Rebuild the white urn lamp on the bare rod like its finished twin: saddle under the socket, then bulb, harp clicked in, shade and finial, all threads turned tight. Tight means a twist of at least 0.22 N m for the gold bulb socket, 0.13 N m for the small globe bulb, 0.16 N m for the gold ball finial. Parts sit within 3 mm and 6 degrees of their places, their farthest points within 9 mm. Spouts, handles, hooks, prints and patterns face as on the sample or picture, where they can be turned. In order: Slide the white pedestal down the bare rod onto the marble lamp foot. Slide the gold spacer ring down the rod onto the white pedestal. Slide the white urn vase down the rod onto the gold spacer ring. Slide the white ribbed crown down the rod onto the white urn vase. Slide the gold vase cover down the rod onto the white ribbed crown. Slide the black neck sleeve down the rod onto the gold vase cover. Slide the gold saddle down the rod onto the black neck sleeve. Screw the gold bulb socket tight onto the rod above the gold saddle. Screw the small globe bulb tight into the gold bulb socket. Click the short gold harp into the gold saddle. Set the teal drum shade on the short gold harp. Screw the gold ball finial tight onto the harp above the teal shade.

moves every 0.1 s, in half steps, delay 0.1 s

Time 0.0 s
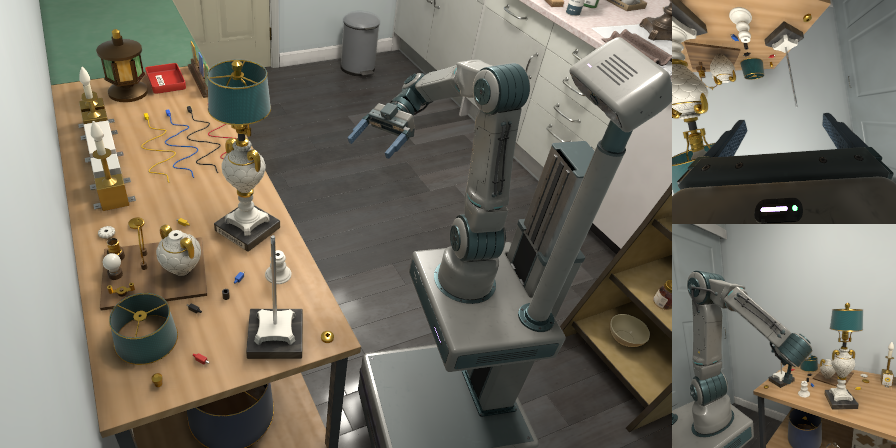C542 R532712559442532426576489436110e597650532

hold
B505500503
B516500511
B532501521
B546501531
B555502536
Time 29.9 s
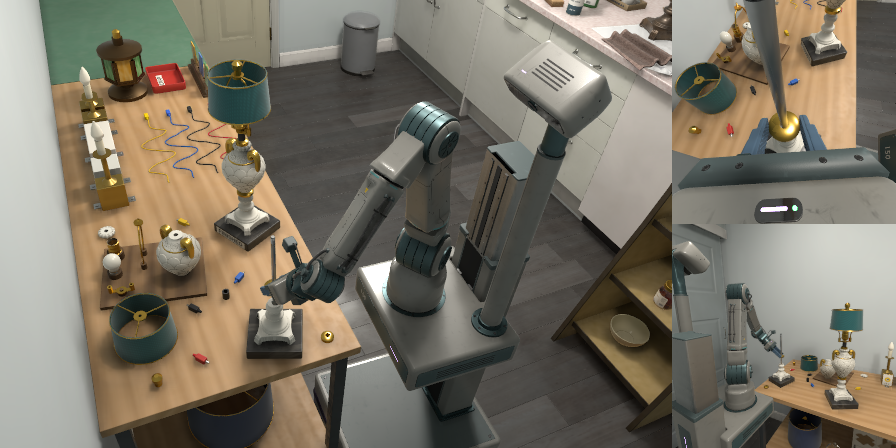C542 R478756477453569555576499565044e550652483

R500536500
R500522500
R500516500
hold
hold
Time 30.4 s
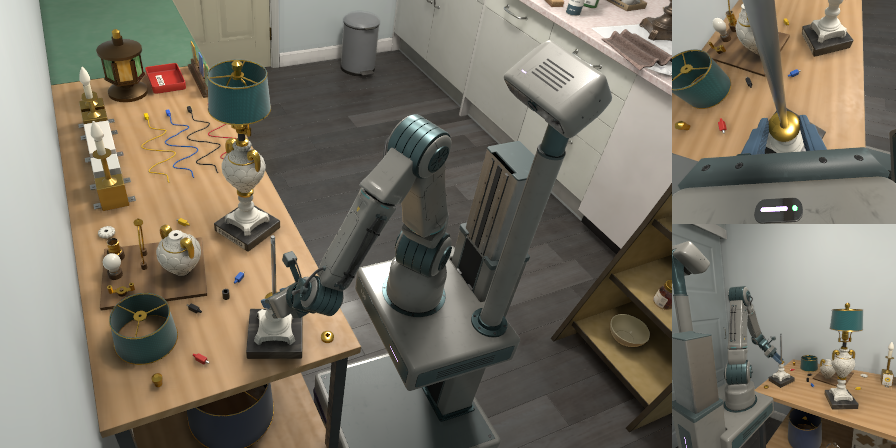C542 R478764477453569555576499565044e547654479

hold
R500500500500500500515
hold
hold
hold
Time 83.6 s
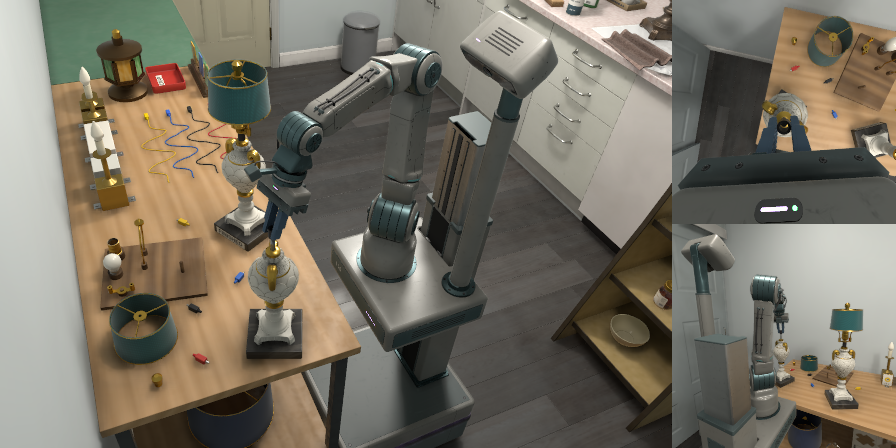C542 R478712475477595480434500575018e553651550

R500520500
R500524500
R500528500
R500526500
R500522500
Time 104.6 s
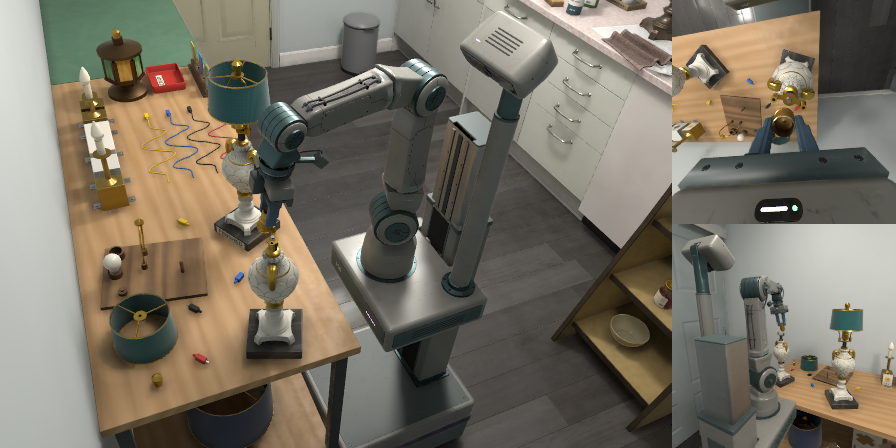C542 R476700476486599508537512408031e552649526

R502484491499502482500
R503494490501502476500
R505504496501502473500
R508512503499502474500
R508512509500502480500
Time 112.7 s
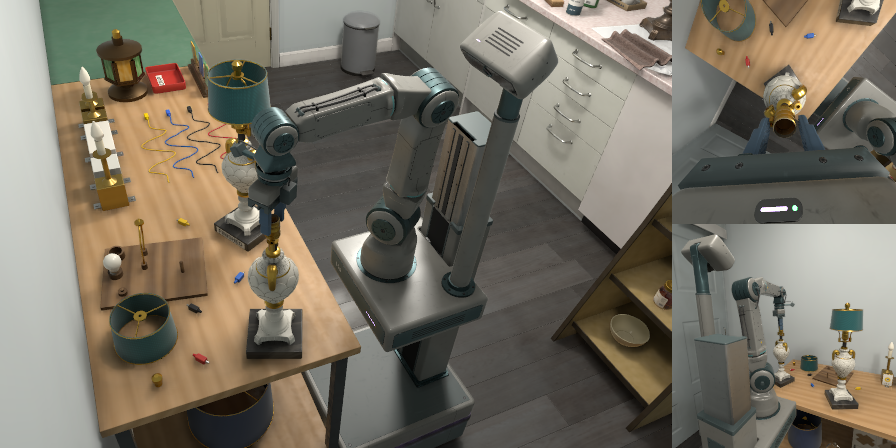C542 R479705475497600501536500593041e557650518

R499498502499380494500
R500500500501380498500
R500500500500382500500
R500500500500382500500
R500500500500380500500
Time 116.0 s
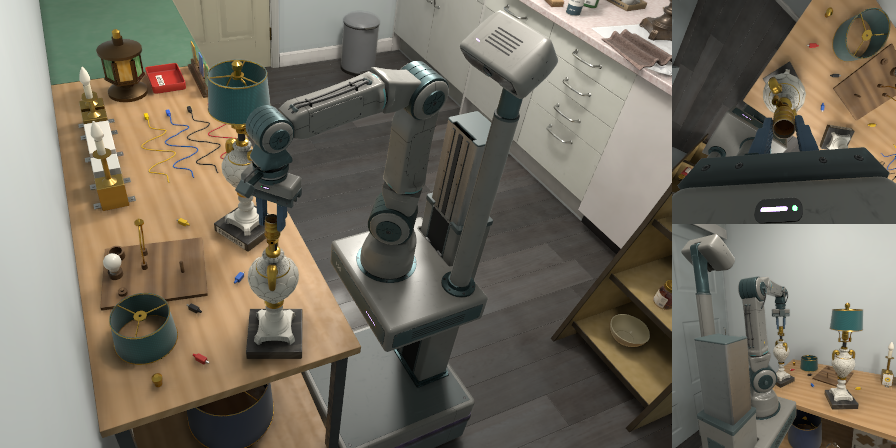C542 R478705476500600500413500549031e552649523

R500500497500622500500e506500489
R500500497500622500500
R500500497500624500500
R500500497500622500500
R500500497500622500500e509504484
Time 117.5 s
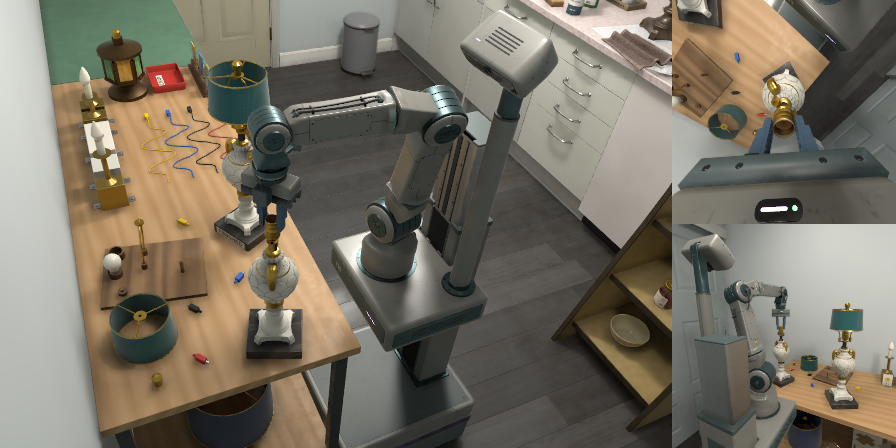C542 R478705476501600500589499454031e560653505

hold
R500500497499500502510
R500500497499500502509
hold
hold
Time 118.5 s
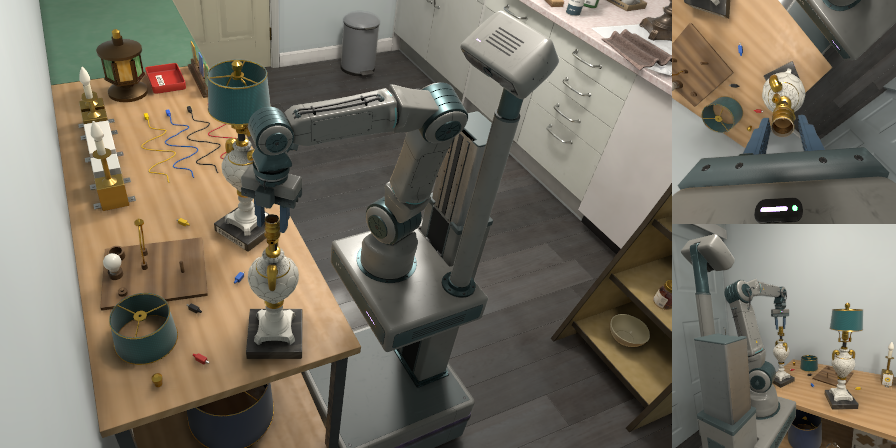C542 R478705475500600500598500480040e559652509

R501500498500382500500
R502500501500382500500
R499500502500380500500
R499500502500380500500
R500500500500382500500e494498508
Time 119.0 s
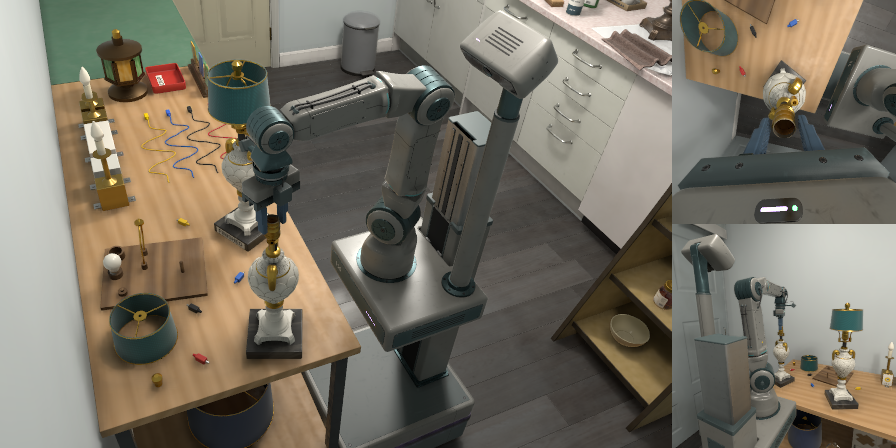C542 R478706475500600500555500584040e553649521

R500500500500382500500
R500500500502380501500
R500500500502380501500
R500500500500380500500
R500500500500380500500
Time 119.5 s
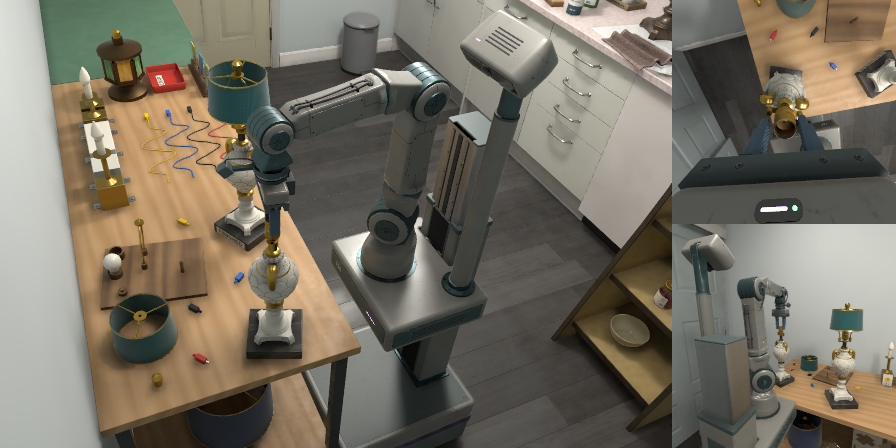C542 R478706475500600500452500588040e552649523

R500500500500382500500
R500500500500382500500
R499500502500380500500
R499498502502380501500
R500498500502380501500
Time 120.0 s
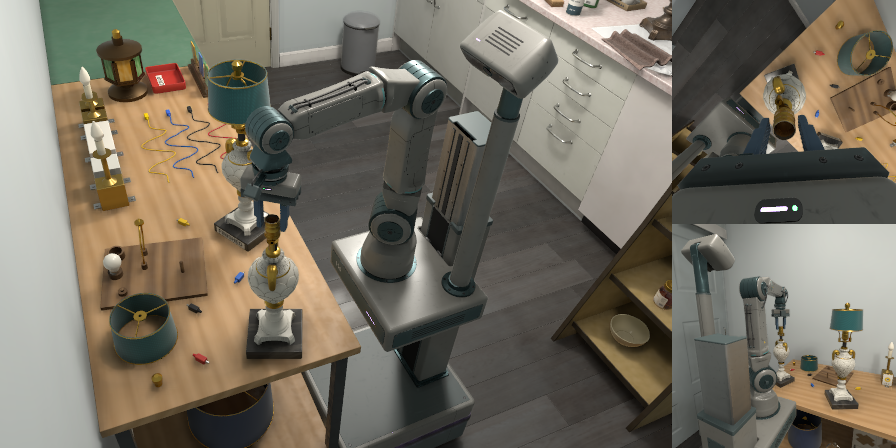C542 R478706475501600500400501510040e551649524

R501500498500380500500
R500500500500382500500
R500500500500386500500
R500500500500404500500
R500500500500428500500
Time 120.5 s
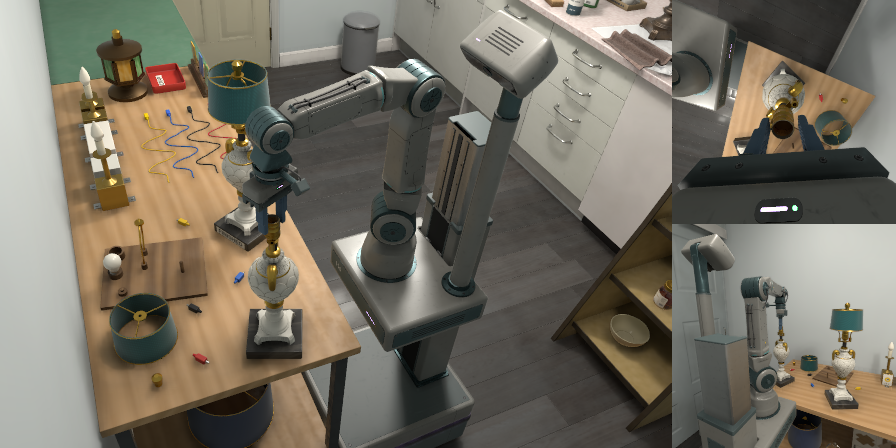C542 R478705475501600500451500413040e550649525

R499500502500456500500
R500500500500476500486
hold
R500500500500498500500
hold
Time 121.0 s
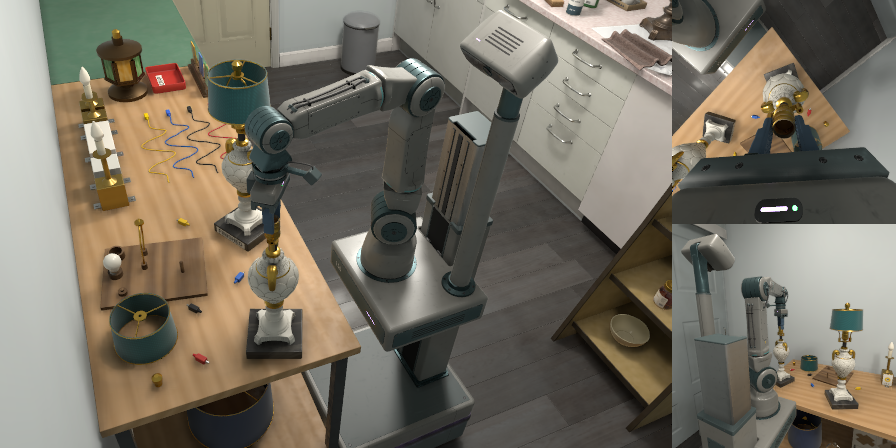C542 R478705476501600500479500402031e550649526

R501500498500500500493
R500500497500500500504
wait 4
R501500498500548500500e506502492
R501500498500598500500
R501500498500622500500
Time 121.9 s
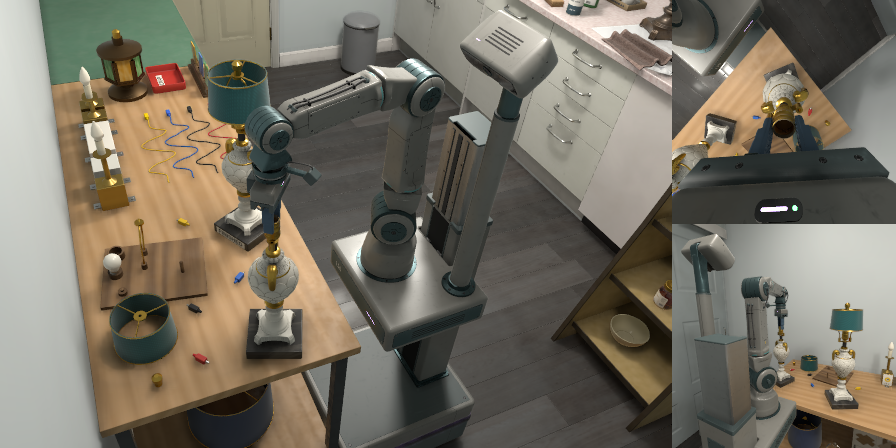C542 R478705476501600500468500405031e550649525

R500500497500622500500
R500500497500622500500
R500500497500620500500
R500500497500620500500
R500500497500622500500
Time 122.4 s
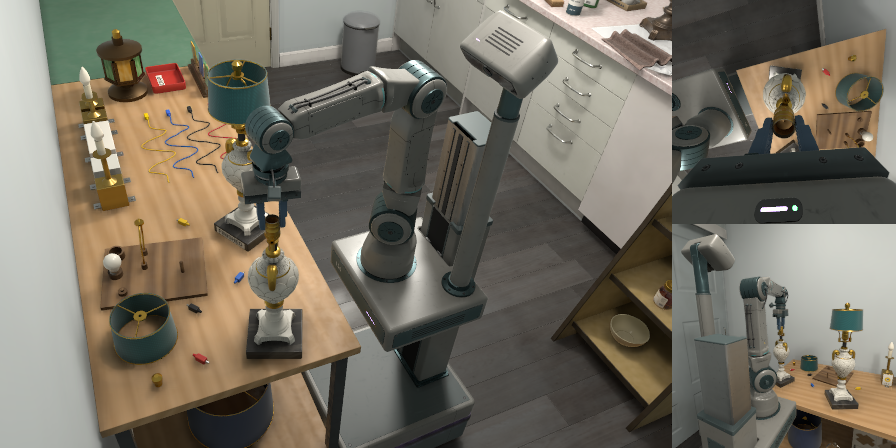C542 R478706476501600500400501496031e551649524

R500500497500622500500
R500500497500622500500e506500489
R500500497500622500500
R500500497500622500500
R500500497500620500500
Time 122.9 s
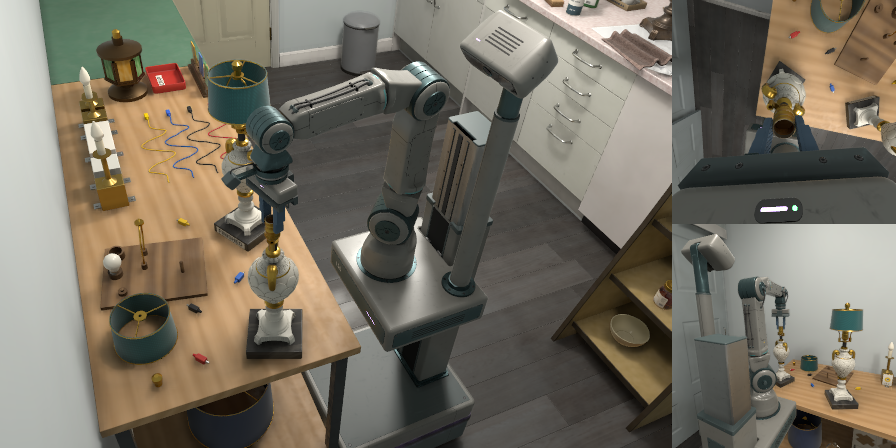C542 R478706476500600500442500582031e552649523

R500500497500620500500
R500500497500622500500
R500500497500622500500e509502484
R500500497500622500500
R500500497500622500500
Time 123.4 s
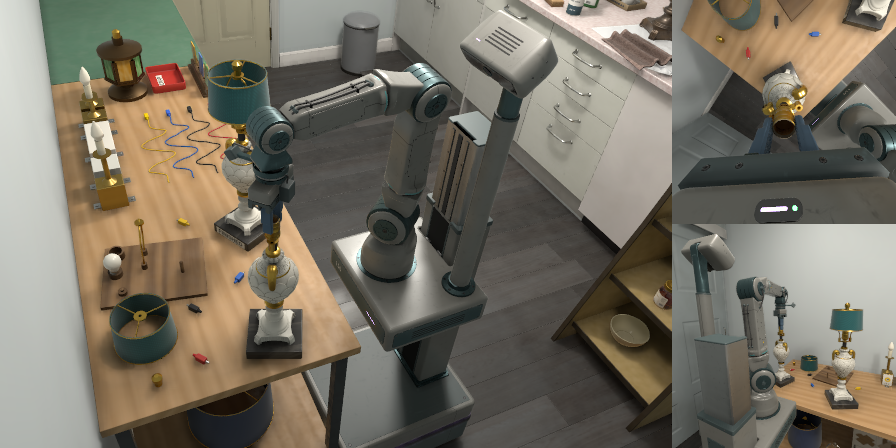C542 R478706476501600500556499583031e554650520

R500500497500620500500
R500500497500620500500e518506466
R500500497500622500500
R500502497500618500500
R500502497500594500500
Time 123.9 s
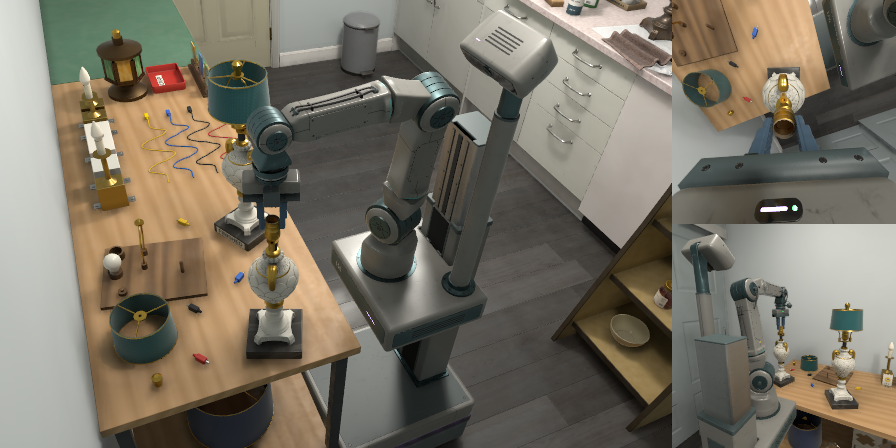C542 R478706475501600500600499499031e557651513

R500502497502566501500
R501502498502536501500
hold
hold
R500502497499498502510
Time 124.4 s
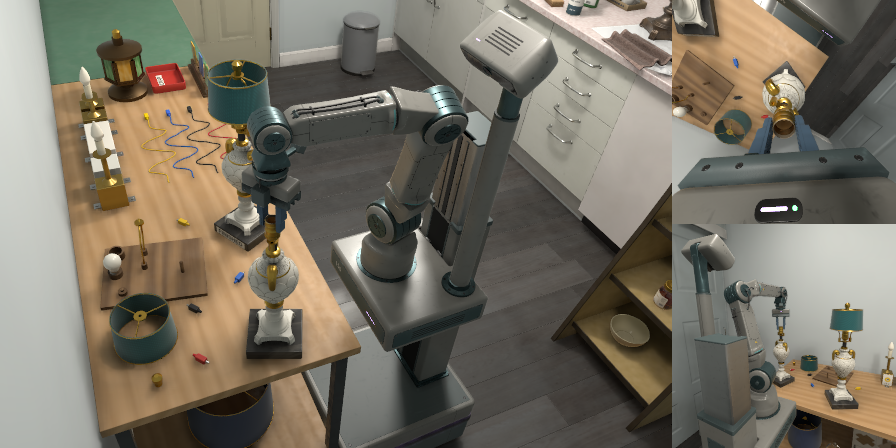C542 R478706475501600501586500449031e560653505

R500502497499498502509
R500500500
hold
R500500500500492500500
R500500500500454500500
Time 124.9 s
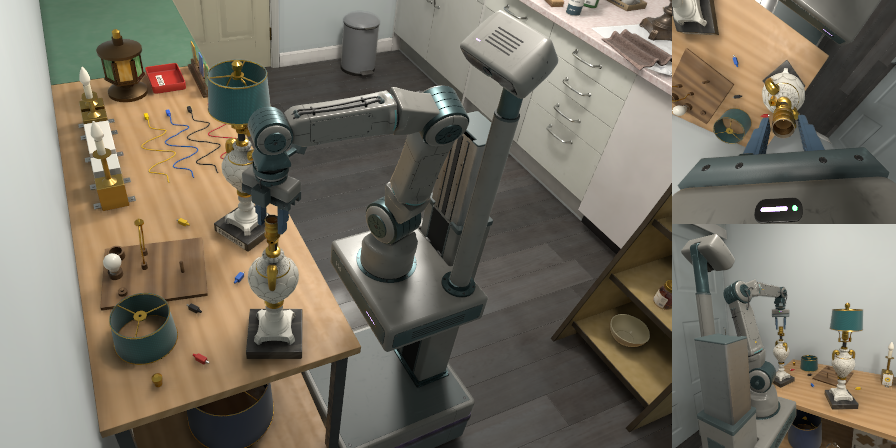C542 R478706475500600500586500450040e561653505

R500500500500412500500
R500498503500392500500
R499500502500388500500e478492541
R500500500500386500500
R500500500500386500500
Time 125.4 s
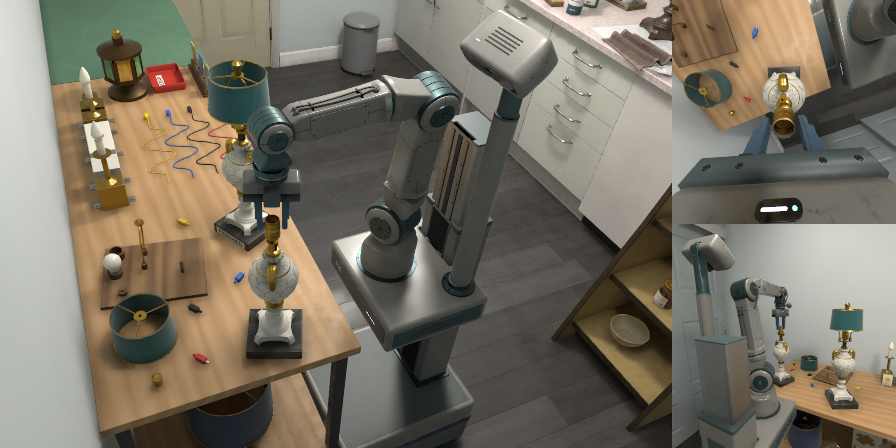C542 R478706475500600500598500520040e556650516

R500500500500386500500
R500500500500386500500
R500500500500386500500
R500500500502386501500
R500500500502386501500
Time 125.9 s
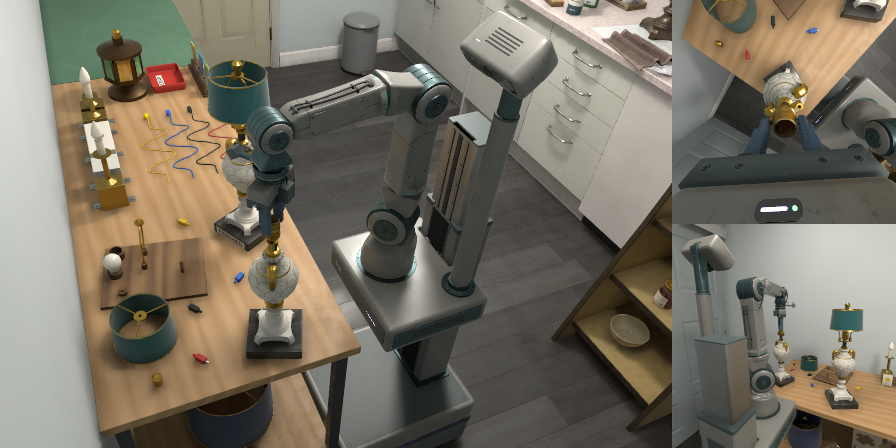C542 R478706475501600500533500594040e553649522

R500500500500386500500
R499500502500386500500
R499500502500386500500
R502500501500386500500e498500499
R500500500500386500500
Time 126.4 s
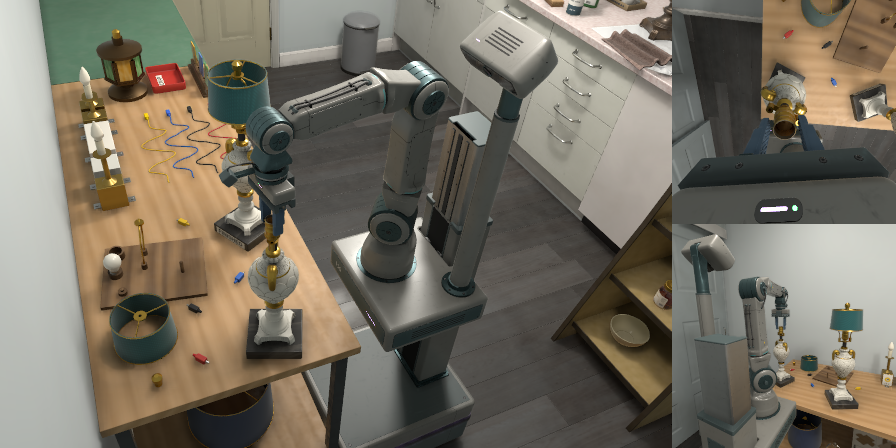C542 R478706475500600500436500577040e552649524

R500500500502386501500
R500500500502386501500
R500500500500386500500
R500500500500390500500
R499500502500408500500
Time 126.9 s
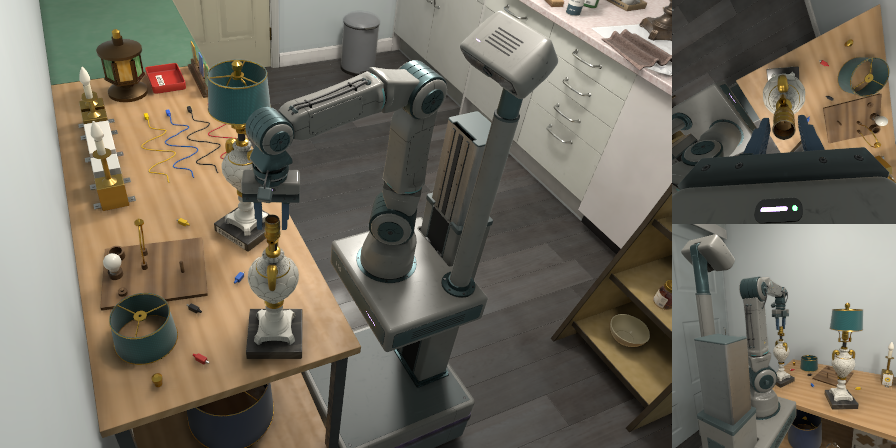C542 R478706475501600500401501484040e551649524

R500498500500430500500
R500498500500456500500
R500500500500476500486
hold
hold
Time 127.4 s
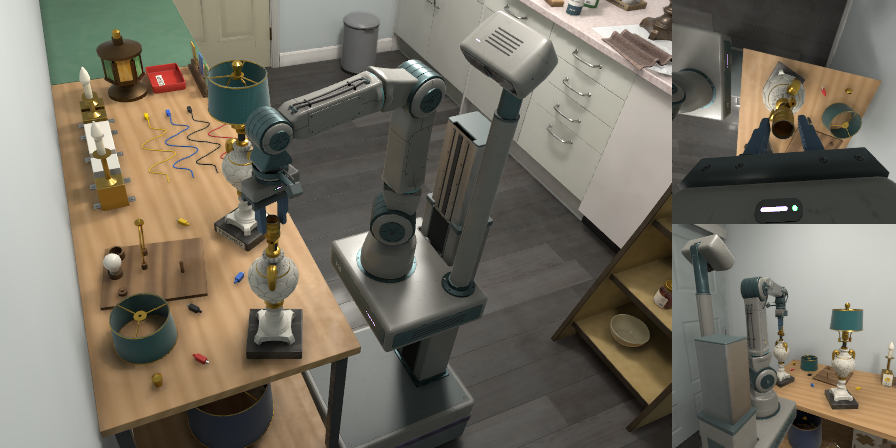C542 R478706475501600500425501434040e550649525

hold
hold
R498500499500500500493
R498500499500500500504
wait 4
R498500499500548500500
R498502499500594500500
R500502500500616500500e506500492
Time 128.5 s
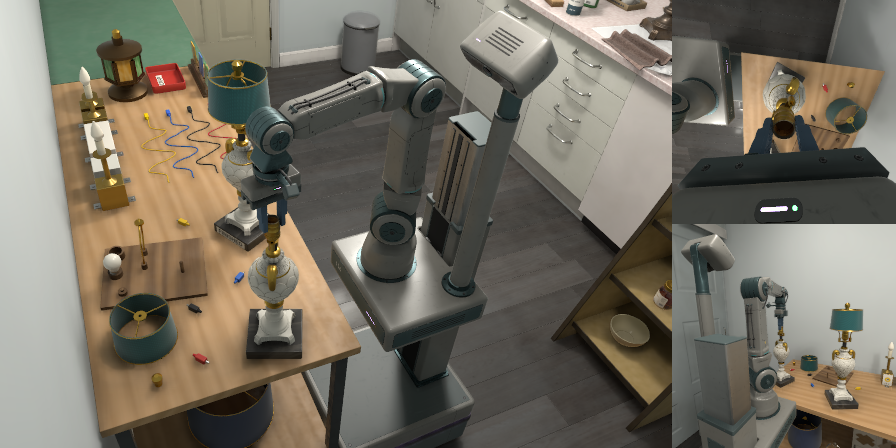C542 R478706475501600500413501451031e550649525

R500502500500618500500
R500502500500618500500
R500504500500616500500
R500504500500618500500
R500504500500618500500
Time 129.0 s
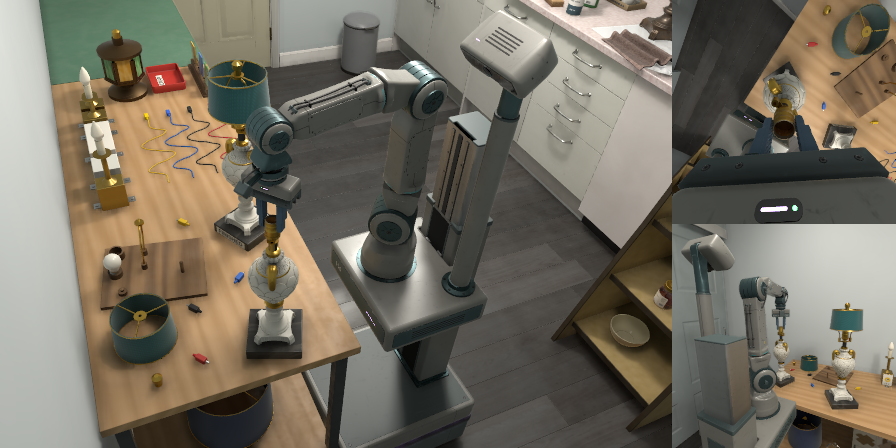C542 R478706475501600500414500551031e551649524

R501504498500618500500
R501504498500616500500e509502489
R501506498500616500500
R501506498500618500500
R501506498500618500500
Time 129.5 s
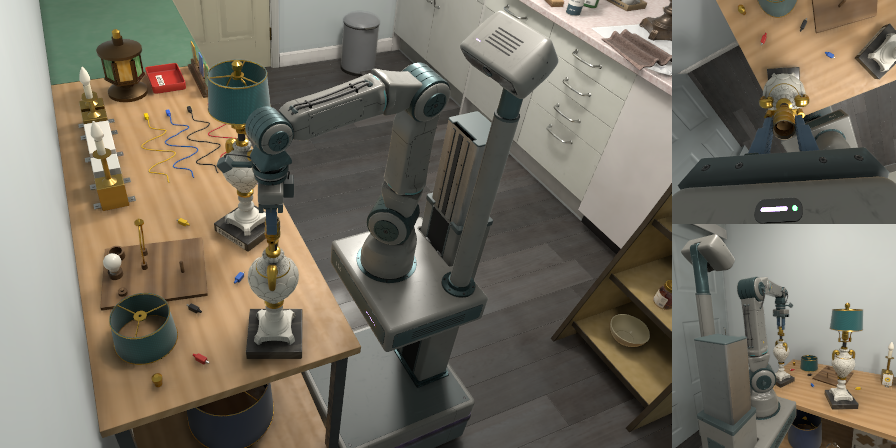C542 R478706476500600500503500600031e552649522

R502506497500616500500
R502506497500616500500e513502483
R502508497500614500500
R501508496500598500500
R501508496500580500500
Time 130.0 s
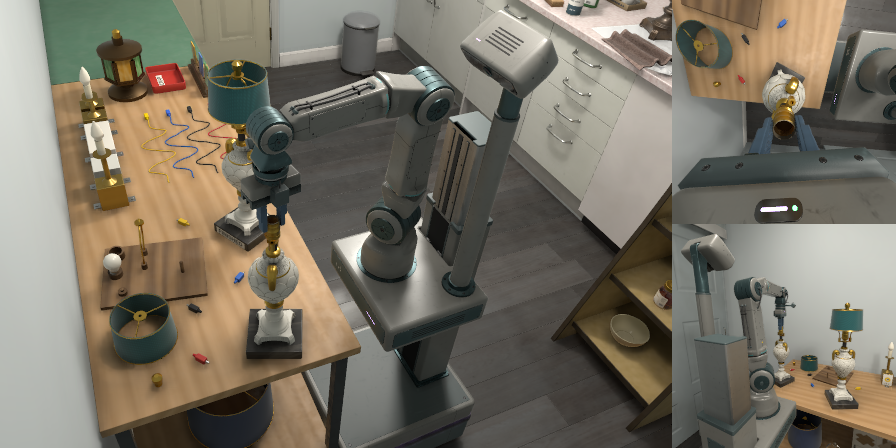C542 R478706476500600500590499543031e554650518

R501508496500562500500
R501508496500548500500e514504478
R501508496500536500500e513504480
R501508496500528500500e510502487
hold
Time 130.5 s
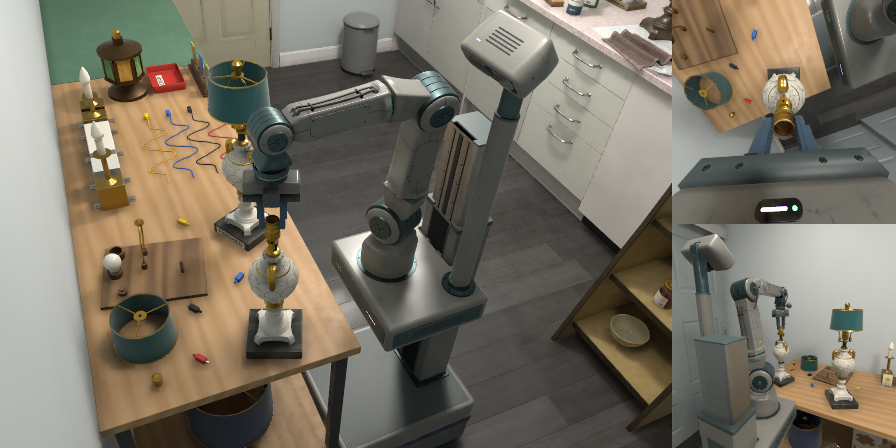C542 R478706476500600501600500506032e556650515

hold
hold
R500508497498512499500
R500508497498522499500
R501508498500528500500
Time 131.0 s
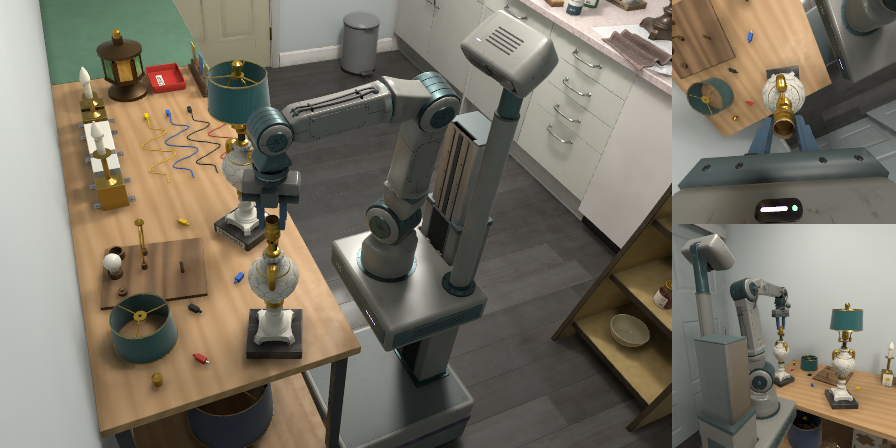C542 R478706475501600500600499497032e557650514

R501508498500530500500
R501508498500526500500
R501508498500520500500
R500506500500516500500
R502506501500512500500
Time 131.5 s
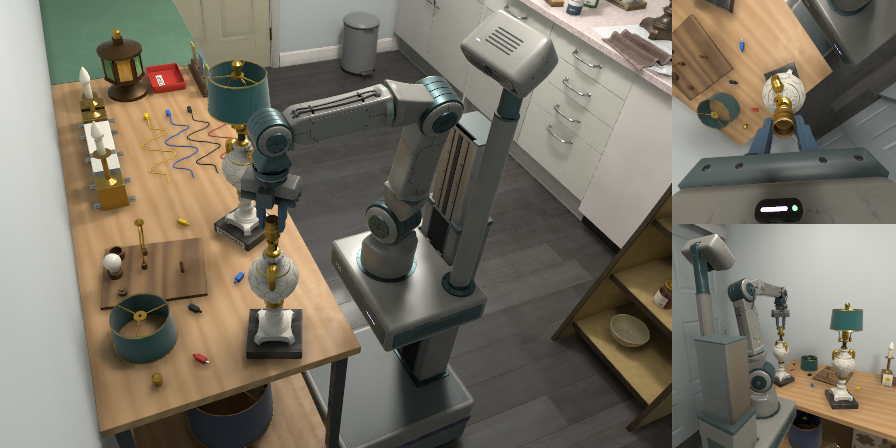C542 R478706475500600500597500476031e558651512

R502506501500508500500
hold
hold
R502506501500502500513
hold
hold
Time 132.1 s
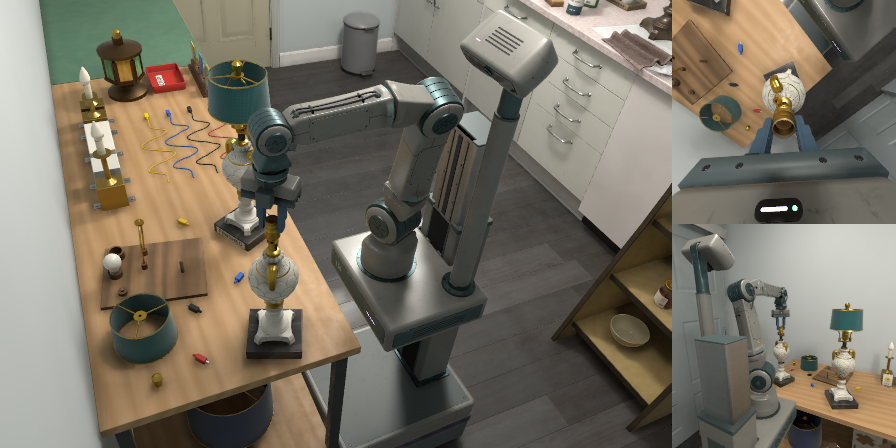C542 R478707475500600500596500472044e559651511

hold
R500500500
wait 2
R500500500e496498509
Re488494526
Re481492538
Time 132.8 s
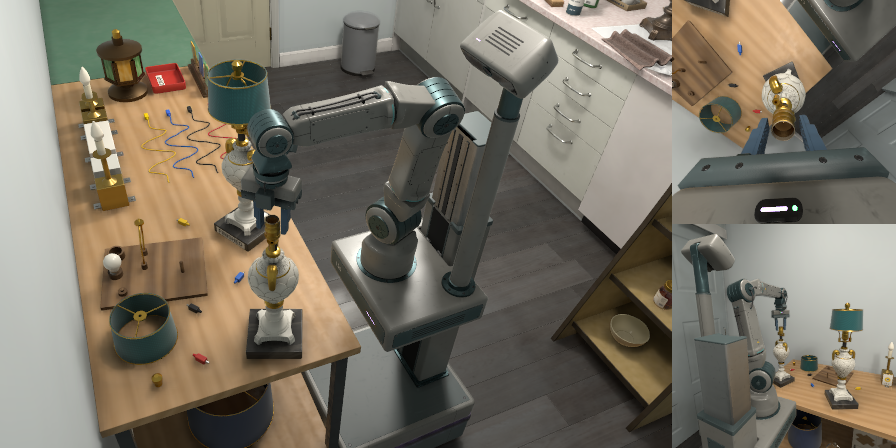C542 R478707475500600500596500472044e558651511

Re479492537
Re481494531
Re485496526
Re485498523
hold
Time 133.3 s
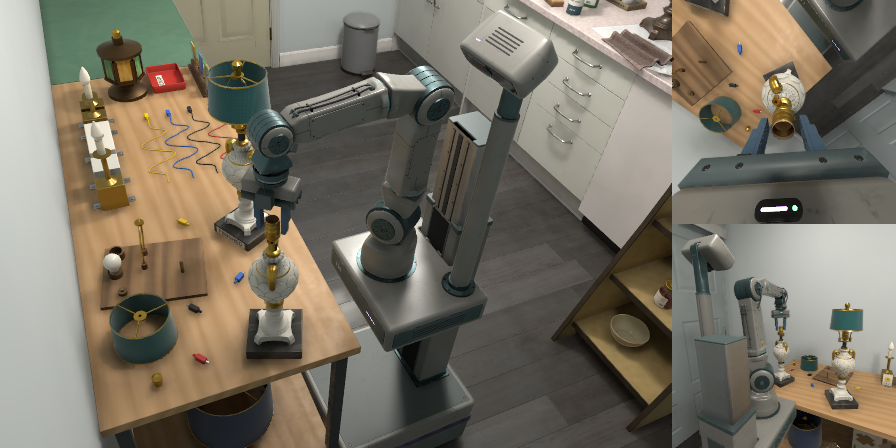C542 R478707475500600500596500472044e554650520

Re488498516
hold
Re489498514
hold
R500486500
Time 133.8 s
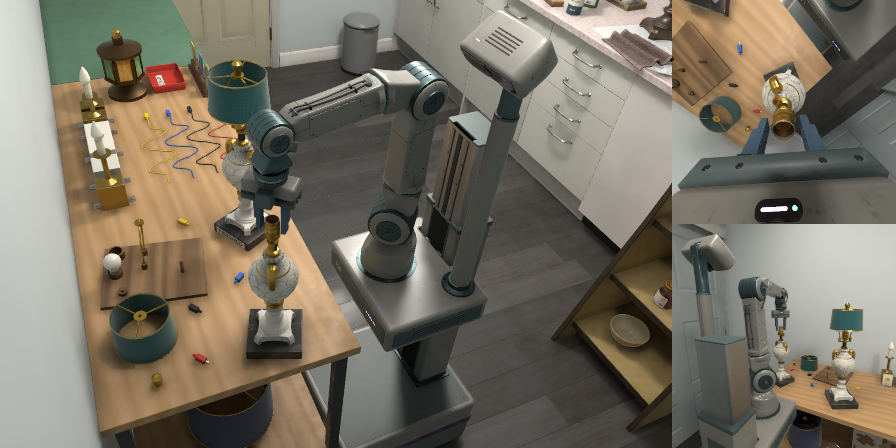C542 R478707475500600500596500472044e552649524

R500466500
R503446500499494502500
R510436503499488504500
R533444513500478510500e553502500
R559462525500468513500
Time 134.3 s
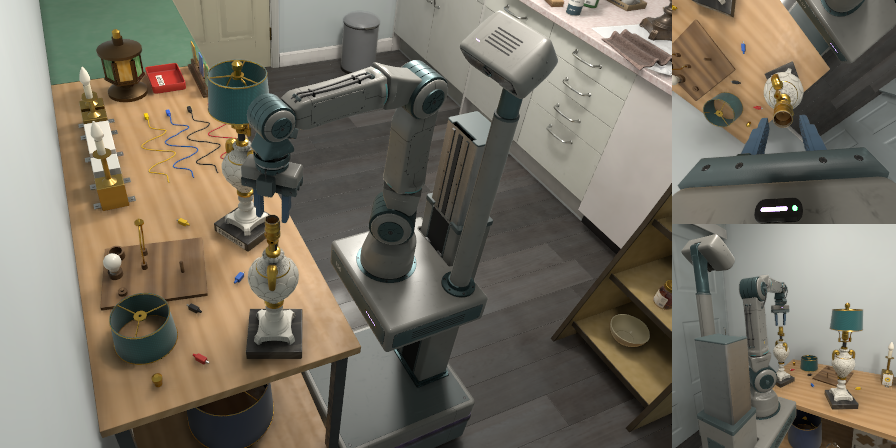C542 R479697475499600500597501476044e552649524

R580484546499456517500e631520510
R586504566501446521525e650534524
R564518581501444521500
R529524590500446520500
R481528591501444518500
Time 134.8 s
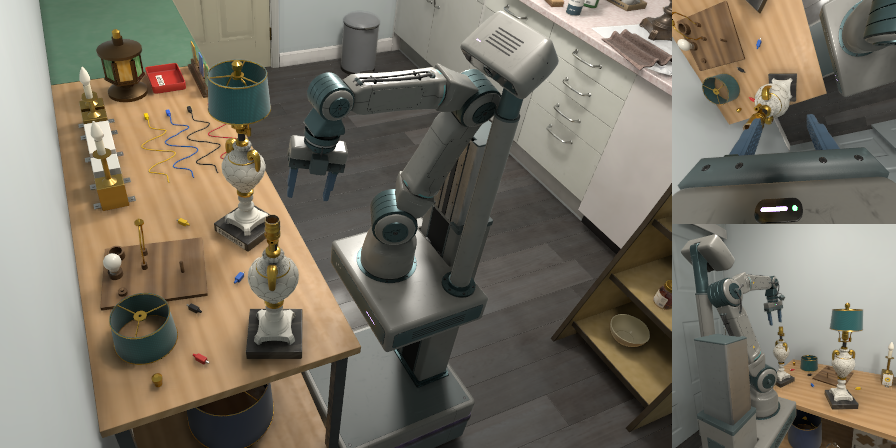C542 R497694489483598496597517516069e584655528

R443526590503440520500
R412524581505438519500
R394524570505438516500
R382524556507442513500
R375524545509444512500
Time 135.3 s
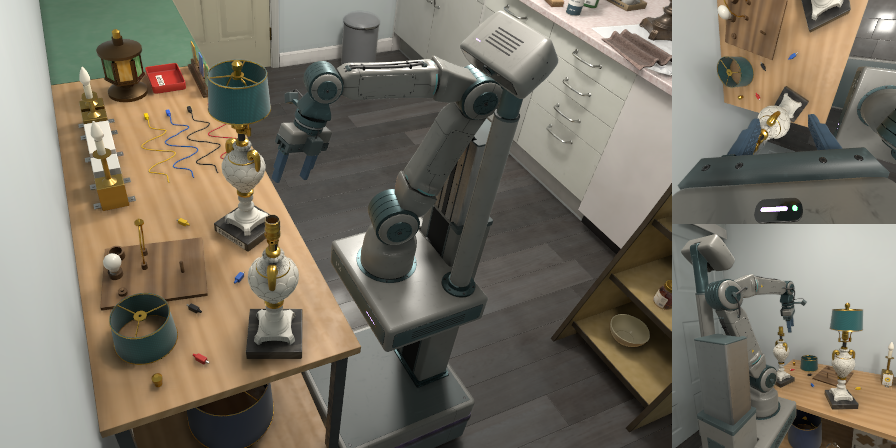C542 R479702512472594483568532566069e579654539

R374528537511450509500
R373530531512454507500
R372534525513460503500
R371536520513464500500
R372540515514468498500
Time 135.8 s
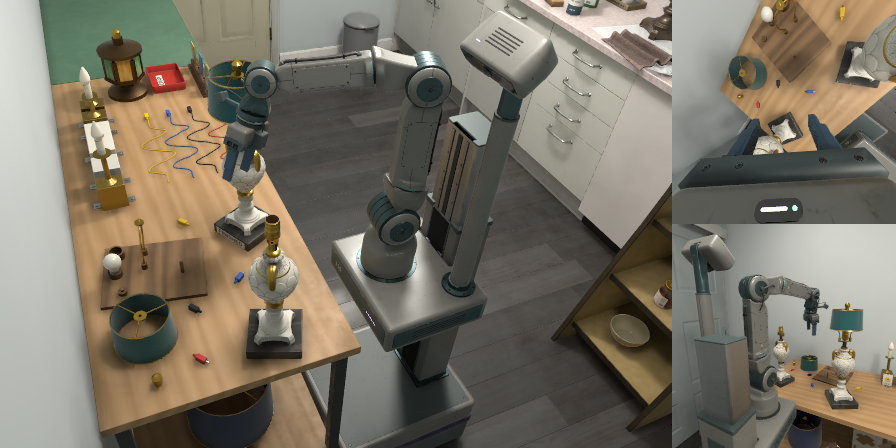C542 R447709521476595481532527591069e545649533

R373544511514472498500
R376548508514476498500
R376554503514478498500
R379560500512482497500
R381564497512484497500
